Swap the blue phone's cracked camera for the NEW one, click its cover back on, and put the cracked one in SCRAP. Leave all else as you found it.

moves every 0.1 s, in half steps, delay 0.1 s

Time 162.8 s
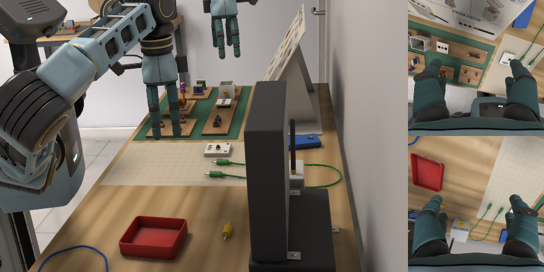C523 R475582481500600500490500599112t519434631i519566631m481566631r481434631e432553423 L508570570500600500510500400112t519566631i519434631m481434631r481566631e442547589

R498498501 L496500501
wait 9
B501499495
B502496481
R498500501 B504493464
B506489450
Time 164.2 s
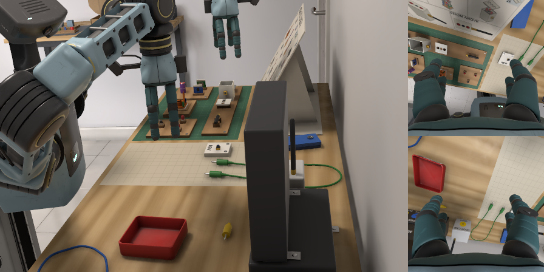C523 R474582479500600500492500600112t519434631i519566631m481566631r481434631e430553421 L510570567500600500508500400112t519566631i519434631m481434631r481566631e443547587

B507487440
B507486436
B506487439
B505489447
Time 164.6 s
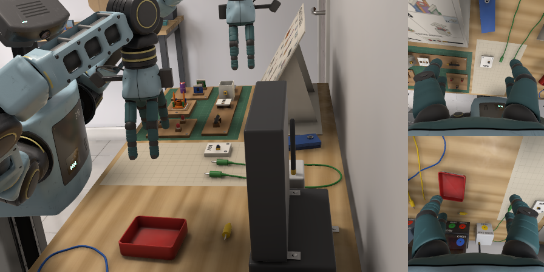C523 R468582458500600500509500600112t519434631i519566631m481566631r481434631e415553410 L518570539500600500490500400112t519566631i519434631m481434631r481566631e456547571

B504492460
B503495477
hold
L500500506
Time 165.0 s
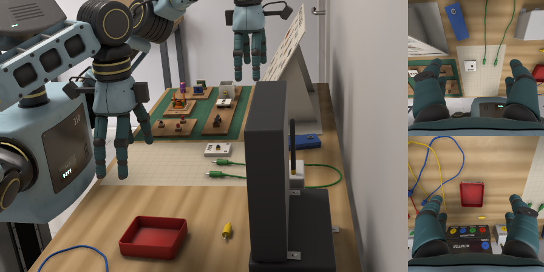C523 R460582444500600500522500598112t519434631i519566631m481566631r481434631e402553403 L521570518500600500478500402112t519566631i519434631m481434631r481566631e463547557

hold
hold
hold
hold
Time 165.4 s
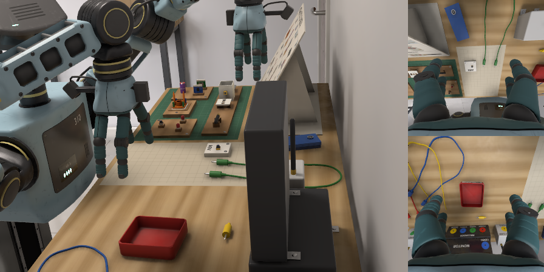C523 R461582445500600500522500598112t519434631i519566631m481566631r481434631e402553403 L521570519500600500478500402112t519566631i519434631m481434631r481566631e463547558

hold
hold
R507512529499456496500t500511500i500490500m500490500r500510500 L506514505500458500500t500489500i500511500m500511500r500489500e511508509
R516526556499414492500t500512500i500488500m500488500r500512500 L513528506500418500500t500488500i500512500m500512500r500488500e518514517
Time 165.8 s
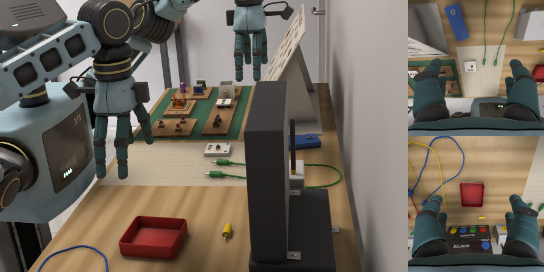C523 R461582445500600500520500598112t519435631i519565631m481565631r481435631e402553403 L521570519500600500479500402112t519566631i519434631m481434631r481566631e463547557

R522534577501386489500t500511500i500489500m500489500r500511500 L519536508500390500500t500489500i500511500m500511500r500489500e521518519
R524534581505380488500t500511499i500490499m500490499r500510499 L519538508500386500500t500489500i500511500m500511500r500489500
R523534579507378489500t500503501i500496501m500496501r500504501 L517536507500384500500t500490500i500511500m500511500r500489500
R522536577509378489500t500517500i500474500m500474500r500527500 L517538507499384498500t500491500i500515501m500515501r500485501e512510513
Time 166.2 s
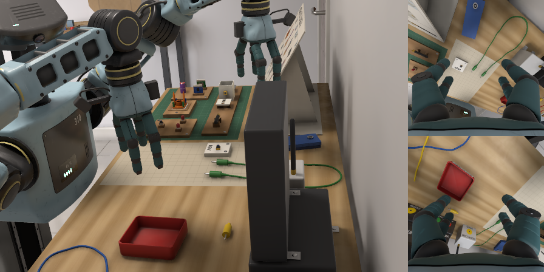C523 R465588457505600503455500589084t519451631i519551631m481551631r481449631e408553404 L525576520500600500543500409084t519549631i519449632m481449632r481551632e466549560

R524538574510380491500t500503500i500496500m500496500r500504500 L517538507499382498500t500498500i500502500m500502500r500498500e515514514
R523540572510384493500i500500499m500500499r500500499 L519538507500382500500t500493500i500510500m500510500r500490500e516518510
R521544565511398494500 L519538507500382500500t500479498i500529495m500529495r500471495e516518510
R517550553510416497500r500496499 L519538507500382500500t500495499i500508499m500508499r500492499e515516508
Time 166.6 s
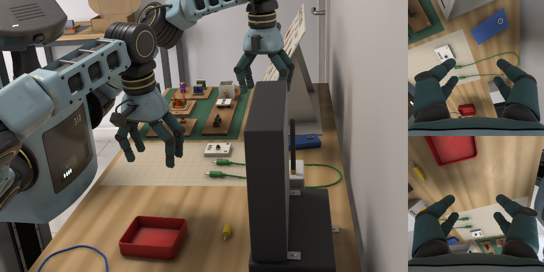C523 R469595470504599512407500536072t519455631i519544632m481544632r481457632e418556406 L528583520500600500592500461064t519541631i519460632m481460632r481540632e468551563

R510560539508440498500 L518536509499382498500t500508500i500490500m500490500r500510500e513514508
R506564525506460498500 L519534513500382500500i500482501m500482501r500518501e515518508
R502546514504478499500 L519534515500382500500i500488500m500488500e514518506
L522532516500382500500e517522507
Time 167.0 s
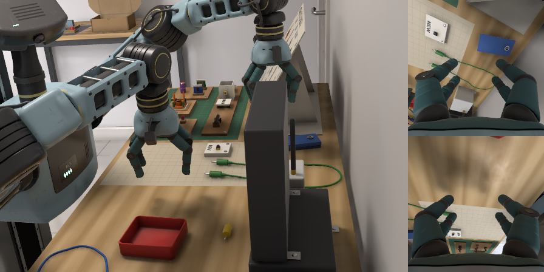C523 R471606477500599517400500499075t519454631i519546631m481546631r481454631e426562407 L532590522500600500591500541069t519543631i519458631m481458631r481542632e471554565

L523534520500384500500
L524532522500386500500
L524534524500390500500e514522506
L524534522500398500500e516524503
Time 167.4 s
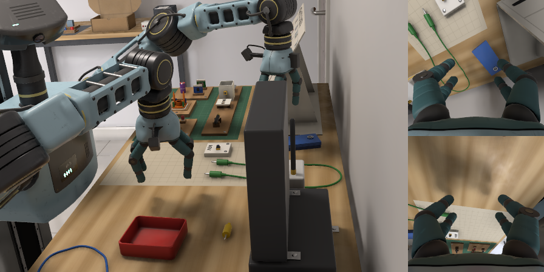C523 R471607477500598517400500498075t519454631i519546631m481546631r481454631e426562407 L537596525500600500550500586071t519544631i519456631m481456631r481544631e473557566

L526538521499410498500e519528507
L525538519499424498500e518526503
L517528514500450500500
L507512508500476500500
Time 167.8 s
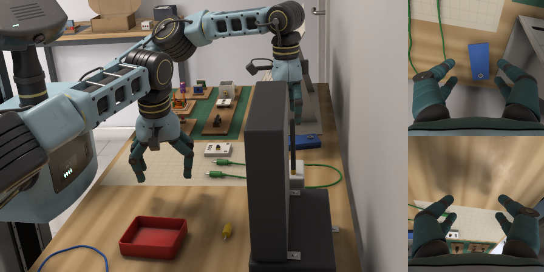C523 R472607477500598517400500499075t519454631i519546631m481546631r481454631e426562407 L542603529500600500496500600072t519544631i519456631m481456631r481544631e476562568

hold
hold
hold
L498500501
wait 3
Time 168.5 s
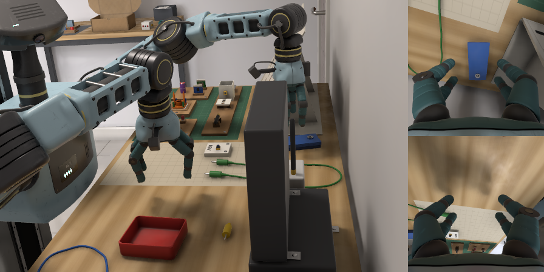C523 R471607477500598517400500499075t519454631i519546631m481546631r481454631e426562407 L542604529500600500493500600072t519544631i519456631m481456631r481544631e477562568

hold
L496498501
L494498502
R496498501
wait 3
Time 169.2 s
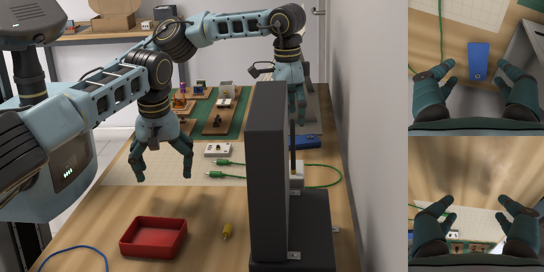C523 R471607478500598517400500499075t519454631i519546631m481546631r481454631e426562407 L542603529500600500493500600072t519544631i519456631m481456631r481544631e476561568

L508526506
L518554509
L522570510e521540508
L519568508
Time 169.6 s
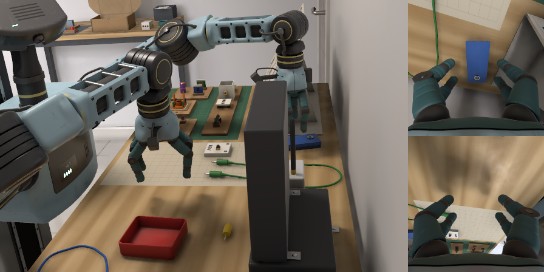C523 R471607477500598517400500499075t519454631i519546631m481546631r481454631e426562407 L544611531500600500493500600072t519544631i519456631m481456631r481544631e478565569

L513556506
L506544505
L499528503
hold
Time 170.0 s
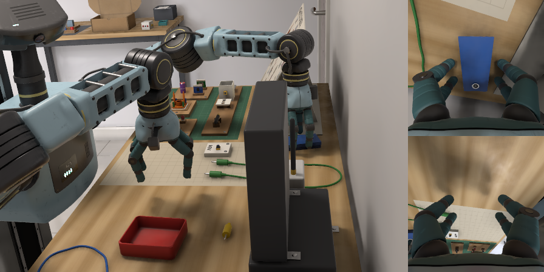C523 R471607478500598517400500499075t519454631i519546631m481546631r481454631e426562407 L546620531500600500493500600072t519544631i519456631m481456631r481544631e480569571

hold
hold
L498498501
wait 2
Lt500496500i500505500m500505500r500496500
L500498500
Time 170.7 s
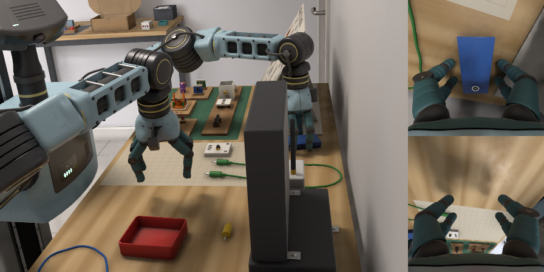C523 R471607478500598517400500499075t519454631i519546631m481546631r481454631e426562407 L546620531500600500493500600070t519543631i519457631m481457631r481544631e480569571

Lt500496500i500505500m500505500r500496500
Lt500495500i500505500m500505500r500496500
Li500505500m500505500r500496500
Lt500495500i500505500m500505500r500496500
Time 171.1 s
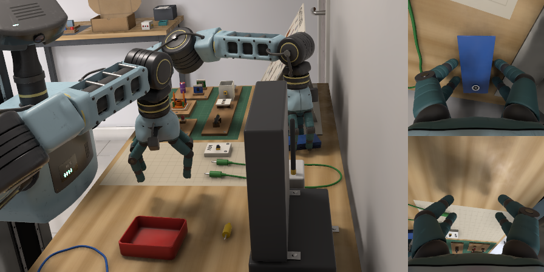C523 R471607477500598517400500499075t519454631i519546631m481546631r481454631e426562407 L547620531500600500493500600058t519537631i519463631m481463631r481539631e480569570

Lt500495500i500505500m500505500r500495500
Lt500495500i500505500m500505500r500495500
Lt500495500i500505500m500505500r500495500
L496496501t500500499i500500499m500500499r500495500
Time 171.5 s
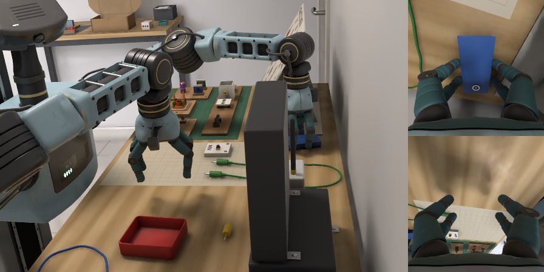C523 R471607477500598517400500499075t519454631i519546631m481546631r481454631e426562407 L547620531500600500493500600050t519533631i519467631m481467631r481534631e480569570

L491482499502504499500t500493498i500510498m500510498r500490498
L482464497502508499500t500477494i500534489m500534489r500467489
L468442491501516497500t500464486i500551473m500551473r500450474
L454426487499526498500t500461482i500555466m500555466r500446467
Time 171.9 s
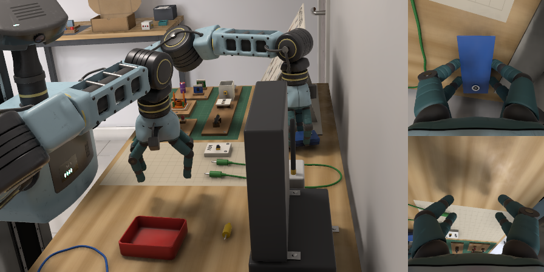C523 R471607478500598517400500499075t519454631i519546631m481546631r481454631e426562407 L545617531500600501496499600046t519531630i519468631m481469631r481531631e480568570

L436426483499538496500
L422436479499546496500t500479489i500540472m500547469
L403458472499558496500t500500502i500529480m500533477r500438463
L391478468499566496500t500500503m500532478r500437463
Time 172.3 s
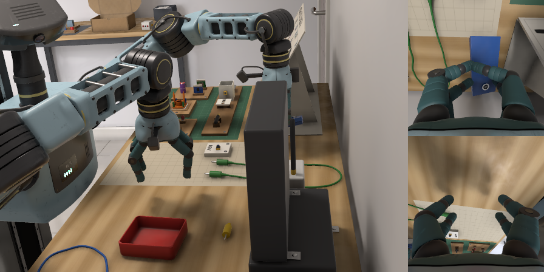C523 R471607478500598517400500499075t519454631i519546631m481546631r481454631e426562407 L532604526504600500524500597000t519501619i519491624m481488626r481540632e474558579

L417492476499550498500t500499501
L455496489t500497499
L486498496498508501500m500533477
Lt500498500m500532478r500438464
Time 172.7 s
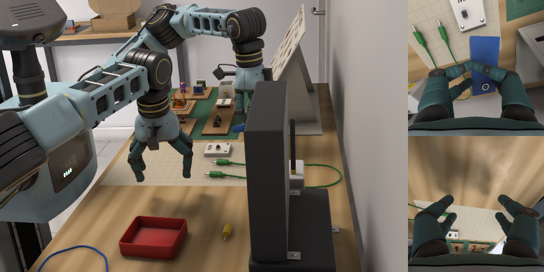C523 R471607478500598517400500499075t519454631i519546631m481546631r481454631e426562407 L522603523505600499545499590000t519501620i519491625m481488626r481539632e471556584

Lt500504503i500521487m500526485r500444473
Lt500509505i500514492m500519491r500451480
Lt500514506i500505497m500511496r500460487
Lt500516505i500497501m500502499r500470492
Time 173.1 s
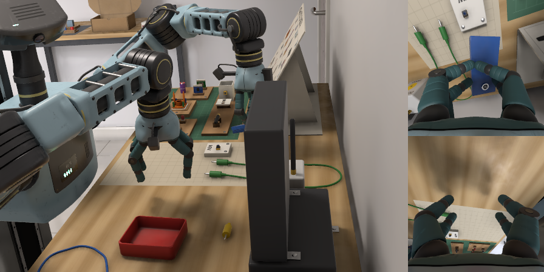C523 R471607478500598517400500499075t519454631i519546631m481546631r481454631e426562407 L522603523505600498545500589000t519507624i519491625m481487627r481539632e471556584

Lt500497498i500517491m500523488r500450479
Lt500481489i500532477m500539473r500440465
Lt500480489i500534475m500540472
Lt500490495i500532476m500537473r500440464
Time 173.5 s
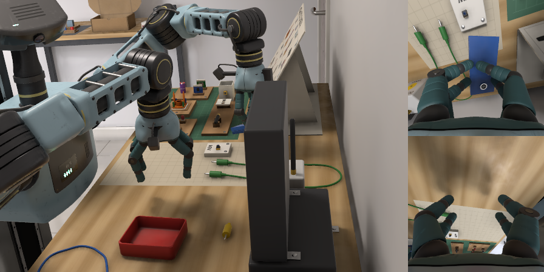C523 R471607478500598517400500499075t519454631i519546631m481546631r481454631e426562407 L522603523505600498545500589000t519501619i519491625m481487627r481539632e471556584

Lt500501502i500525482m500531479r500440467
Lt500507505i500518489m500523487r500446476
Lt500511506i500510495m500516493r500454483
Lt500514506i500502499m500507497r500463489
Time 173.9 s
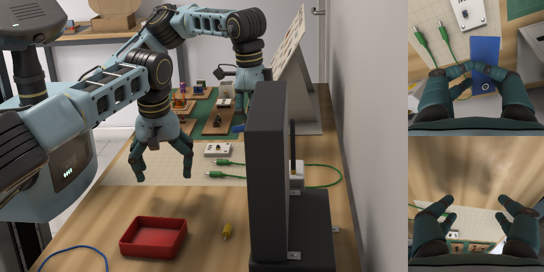C523 R471607478500598517400500499075t519454631i519546631m481546631r481454631e426562407 L522603523505600498545500589000t519505622i519491625m481487626r481540632e471556584

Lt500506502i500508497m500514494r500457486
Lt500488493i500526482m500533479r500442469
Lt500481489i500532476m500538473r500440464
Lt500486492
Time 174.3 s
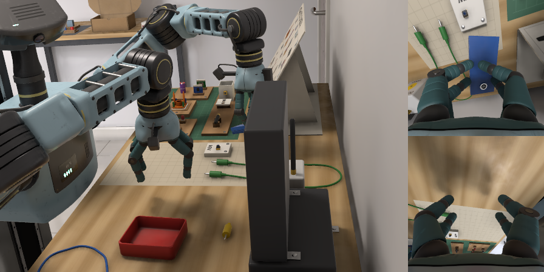C523 R471607478500598517400500499075t519454631i519546631m481546631r481454631e426562407 L522603523505600498545500589000t519503620i519490625m481486627r481539632e471556584

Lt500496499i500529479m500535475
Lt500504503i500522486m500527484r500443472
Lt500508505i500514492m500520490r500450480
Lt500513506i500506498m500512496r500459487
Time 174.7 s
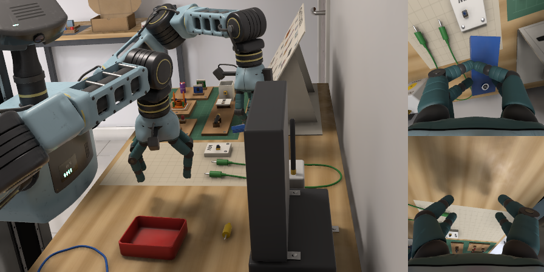C523 R471607478500598517400500499075t519454631i519546631m481546631r481454631e426562407 L522603523505600498545500589000t519505622i519491625m481487626r481539632e471556584

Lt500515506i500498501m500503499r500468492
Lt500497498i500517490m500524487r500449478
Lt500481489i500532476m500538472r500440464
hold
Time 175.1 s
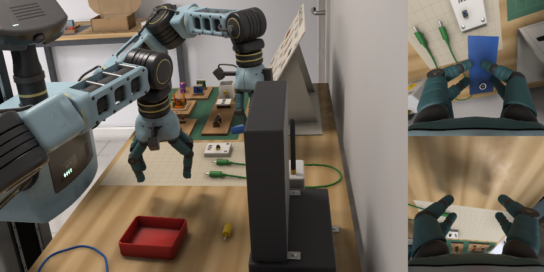C523 R471607478500598517400500499075t519454631i519546631m481546631r481454631e426562407 L522603523505600498545500589007t519511625i519488627m481483628r481536632e471556584

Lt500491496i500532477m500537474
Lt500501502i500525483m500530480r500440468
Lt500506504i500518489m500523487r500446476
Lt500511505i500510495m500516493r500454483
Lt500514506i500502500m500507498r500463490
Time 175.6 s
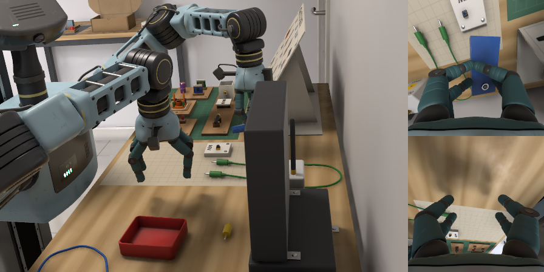C523 R471607478500598517400500499075t519454631i519546631m481546631r481454631e426562407 L522603523505600498545500589000t519505622i519491625m481487626r481539632e471556584

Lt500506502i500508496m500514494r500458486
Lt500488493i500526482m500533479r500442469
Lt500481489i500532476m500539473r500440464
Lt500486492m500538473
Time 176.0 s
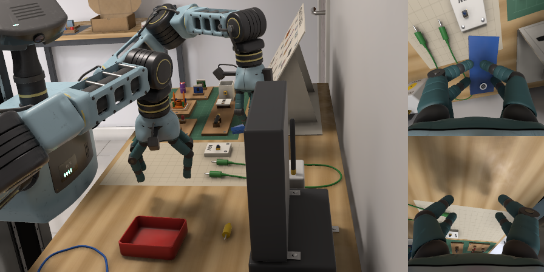C523 R471607478500598517400500499075t519454631i519546631m481546631r481454631e426562407 L522603523505600498545500589006t519510624i519488626m481484628r481537632e471556584

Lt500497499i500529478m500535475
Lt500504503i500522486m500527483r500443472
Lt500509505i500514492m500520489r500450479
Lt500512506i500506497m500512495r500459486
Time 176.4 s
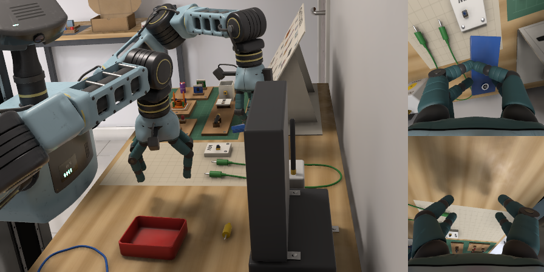C523 R471607478500598517400500499075t519454631i519546631m481546631r481454631e426562407 L522603523505600498545500589000t519503621i519491625m481487626r481540632e471556584

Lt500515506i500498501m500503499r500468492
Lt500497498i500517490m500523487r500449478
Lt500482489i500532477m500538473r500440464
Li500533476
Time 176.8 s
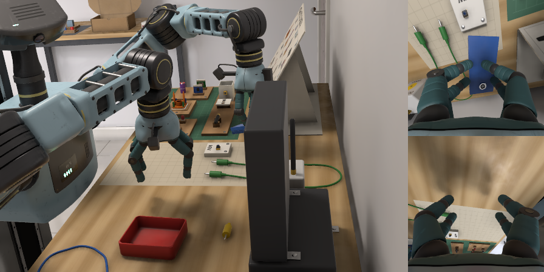C523 R471607478500598517400500499075t519454631i519546631m481546631r481454631e426562407 L522603523505600498545500589011t519515626i519487627m481482628r481536632e471556584

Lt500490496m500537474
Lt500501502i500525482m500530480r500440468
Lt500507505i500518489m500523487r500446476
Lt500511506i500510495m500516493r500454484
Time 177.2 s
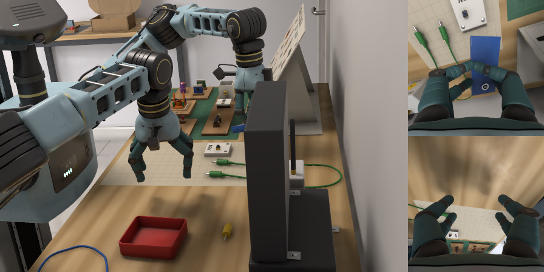C523 R471607478500598517400500499075t519454631i519546631m481546631r481454631e426562407 L522603523505600498545500589000t519503621i519491625m481487626r481539632e471556584

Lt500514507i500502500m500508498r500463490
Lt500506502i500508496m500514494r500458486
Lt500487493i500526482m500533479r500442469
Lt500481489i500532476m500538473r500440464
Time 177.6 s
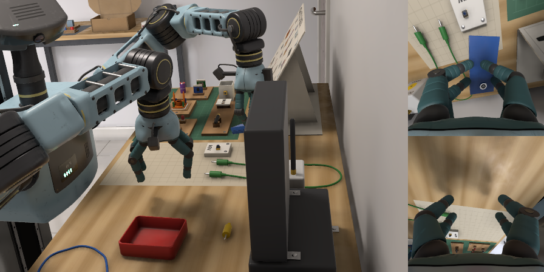C523 R471607478500598517400500499075t519454631i519546631m481546631r481454631e426562407 L522603523505600498545500589005t519510625i519489626m481484628r481537632e471556584

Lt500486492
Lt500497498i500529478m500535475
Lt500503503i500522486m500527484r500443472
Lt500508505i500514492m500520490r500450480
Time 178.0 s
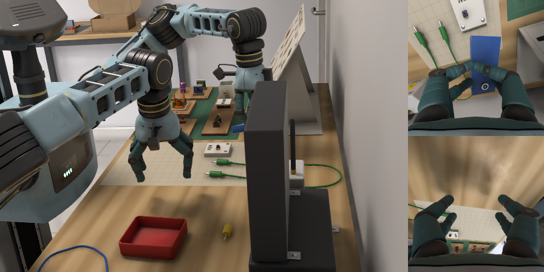C523 R471607478500598517400500499075t519454631i519546631m481546631r481454631e426562407 L522603523505600498545500589000t519503621i519491625m481487626r481539632e471556584

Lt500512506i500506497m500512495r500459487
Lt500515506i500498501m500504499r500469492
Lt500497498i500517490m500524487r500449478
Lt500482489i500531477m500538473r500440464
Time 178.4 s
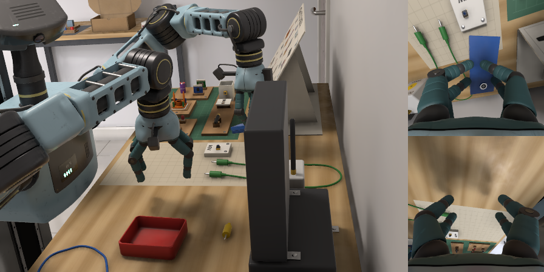C523 R471607478500598517400500499075t519454631i519546631m481546631r481454631e426562407 L522603523505600498545500589012t519516627i519488627m481482628r481536632e471556584

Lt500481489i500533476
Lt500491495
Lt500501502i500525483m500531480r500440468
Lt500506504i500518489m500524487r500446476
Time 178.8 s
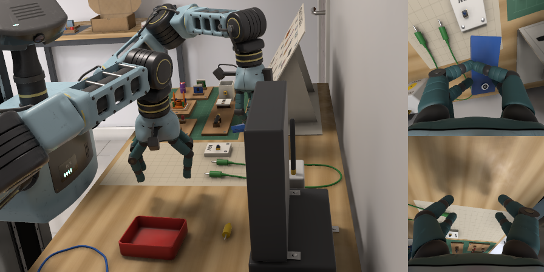C523 R471607478500598517400500499075t519454631i519546631m481546631r481454631e426562407 L522603523505600498545500589000t519502620i519491625m481487626r481540632e471556584

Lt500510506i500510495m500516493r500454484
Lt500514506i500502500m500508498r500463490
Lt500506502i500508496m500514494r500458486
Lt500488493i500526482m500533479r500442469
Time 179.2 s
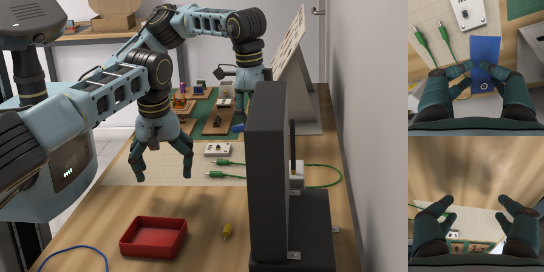C523 R471607478500598517400500499075t519454631i519546631m481546631r481454631e426562407 L522603523505600498545500589010t519514627i519488627m481483628r481537632e471556584

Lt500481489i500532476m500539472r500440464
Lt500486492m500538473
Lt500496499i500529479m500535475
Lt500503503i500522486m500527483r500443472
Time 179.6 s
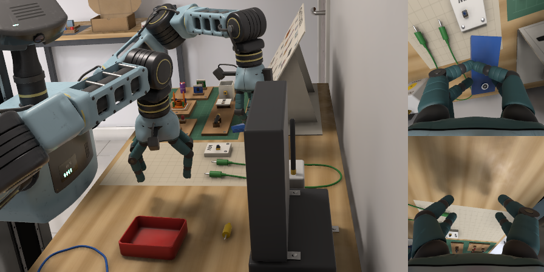C523 R471607478500598517400500499075t519454631i519546631m481546631r481454631e426562407 L522603523505600498545500589000t519502620i519491625m481487626r481540632e471556584

L498500501502500499500t500508505i500514492m500520490r500450480
L504512501507500502500t500512505i500506497m500512495r500459486
L513524500514498504500t500515505i500497501m500503499r500468492
L518532498519498507500t500499499i500515492m500521489r500451480
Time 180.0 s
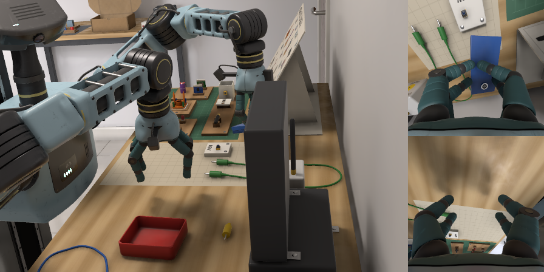C523 R471607478500599517400500499075t519454631i519546631m481546631r481454631e426562407 L523605523503600501545497589009t519514626i519488626m481483628r481537632e472556582

L520534498521498506500t500482490i500531477m500538473r500440464
L520536498521498506500t500480489i500533476m500540472
L518534498521498506500t500490494m500538473
L516532499519498507500t500500501i500526481m500532479r500440467
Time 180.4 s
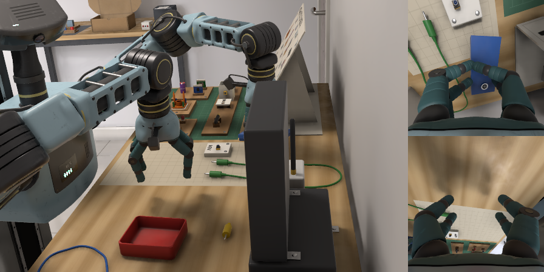C523 R471607477500599517400500499075t519454631i519546631m481546631r481454631e426562407 L527611523499599514544488589000t519501619i519491625m481487626r481539632e475560572

L513530500516500505500t500506504i500519488m500524486r500446475
L508524499513500502500t500511505i500511494m500517492r500454482
L504518499509500501500t500514506i500503499m500509497r500463489
L499516498507500502500t500508503i500506497m500512495r500460487
